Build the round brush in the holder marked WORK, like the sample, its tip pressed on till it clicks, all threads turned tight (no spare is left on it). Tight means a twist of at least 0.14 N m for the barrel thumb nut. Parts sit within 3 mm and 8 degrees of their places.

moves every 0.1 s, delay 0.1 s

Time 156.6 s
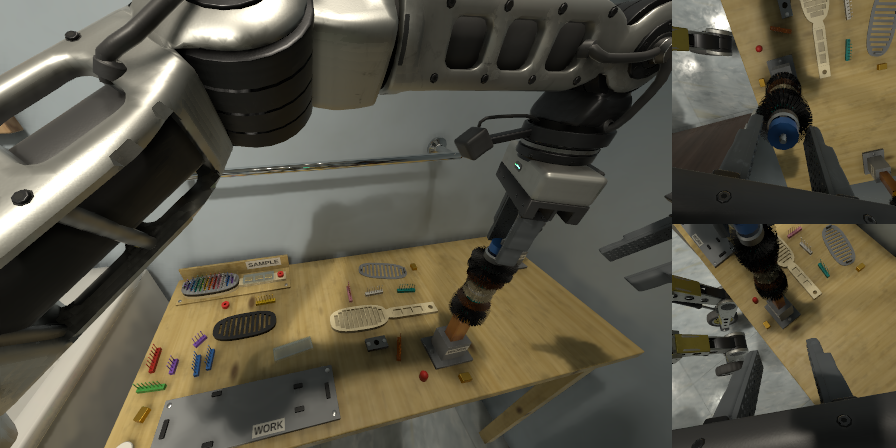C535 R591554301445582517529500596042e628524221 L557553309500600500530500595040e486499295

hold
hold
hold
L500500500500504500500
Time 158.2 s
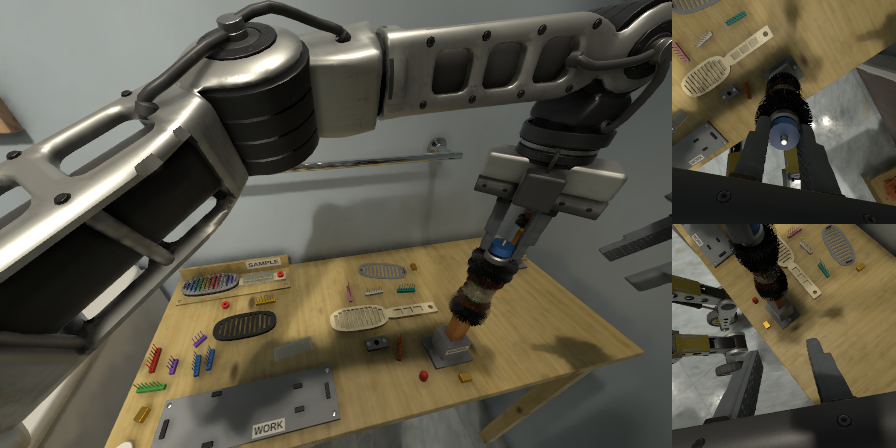C535 R591554301445582517529500596042e628524221 L557553308500600500573500432026e486506299

L500500500500554500500
L500500500501554500500
L500500500501555500500
L500499501500555500500
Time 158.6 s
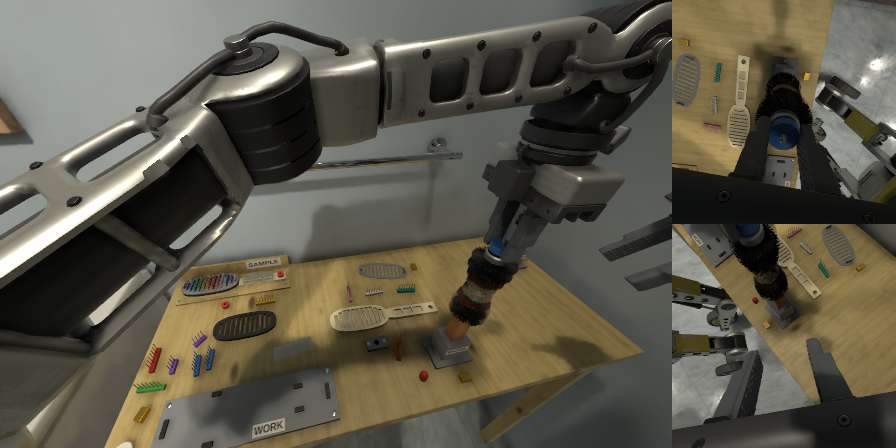C535 R591554301445582517529500596042e628524221 L557553308500600500488500401026e486509300

L500499501500555500500
L500500500501555500500
L500500500501555500500
L500499500500554500500
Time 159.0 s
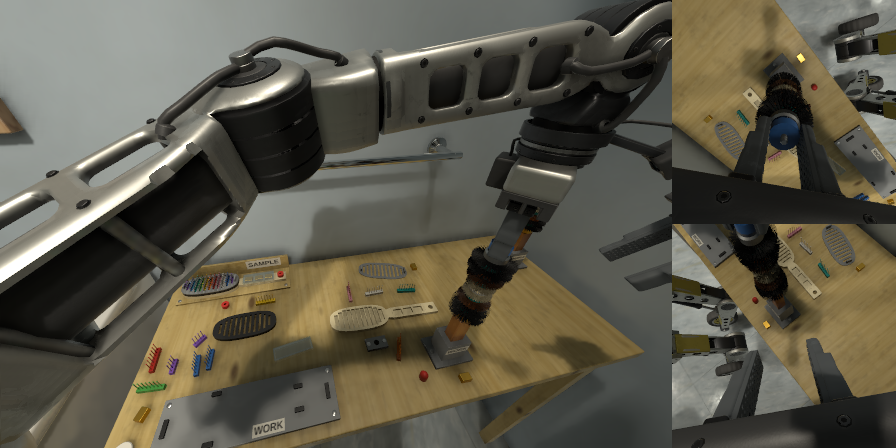C535 R591554301445582517529500596042e628524221 L557553308500600500418500443026e486511301

L500499500500554500500
L500499500500555500500
L500499500500555500500
L500500500500555500500
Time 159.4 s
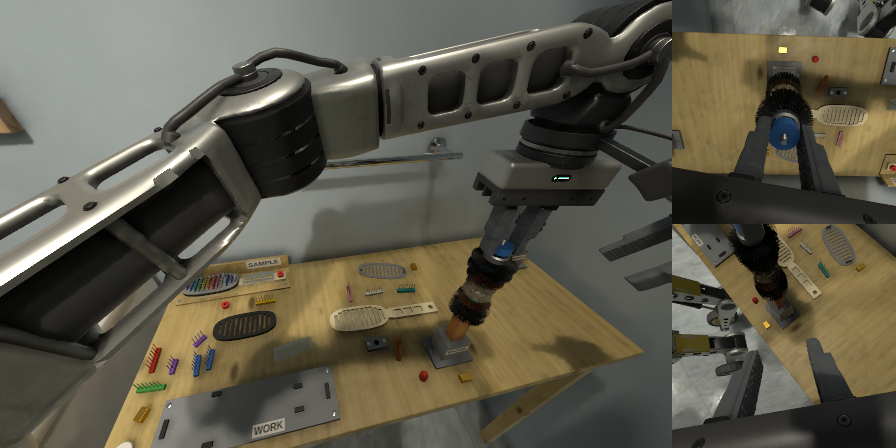C535 R591554301445582517529500596042e628524221 L557553308500600500402500522026e487513301

L500500500500555500500
L500500500500551500500
L500499500500532500500
hold
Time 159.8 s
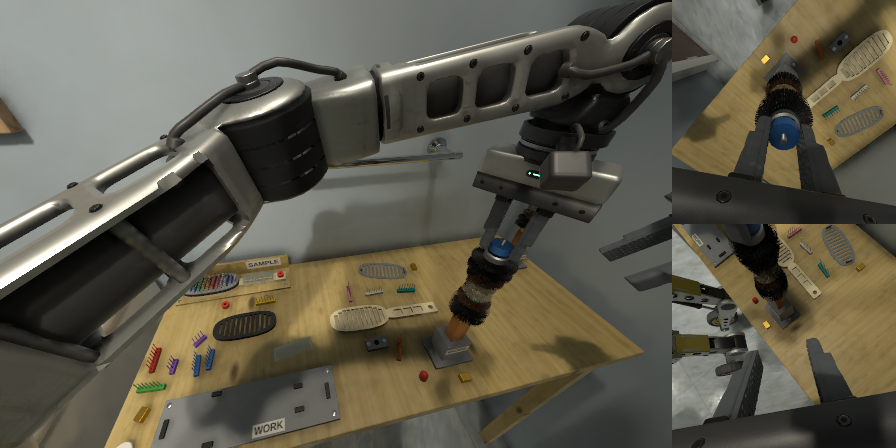C535 R591554301445582517529500596042e628524221 L557553309500600500445500583026e487514301

hold
hold
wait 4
L500499500500500500515
hold
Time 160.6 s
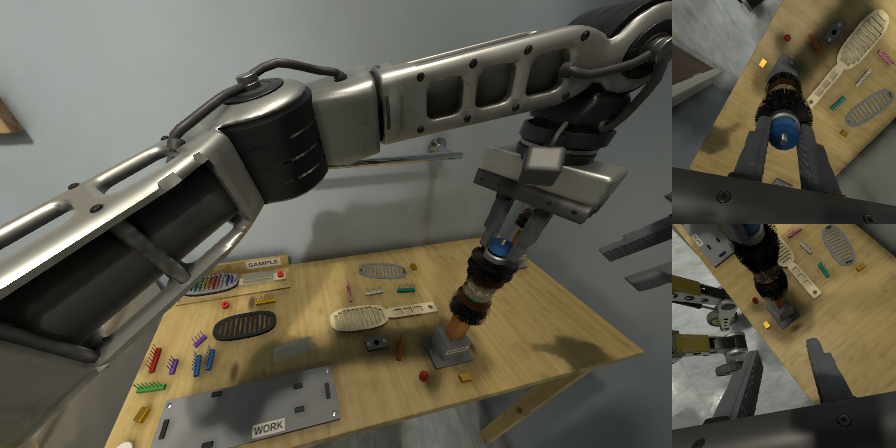C535 R591554301445582517529500596042e628524221 L557553309500600500448500585026e487514301

hold
hold
L500500500500488500500
L500500500500466500500
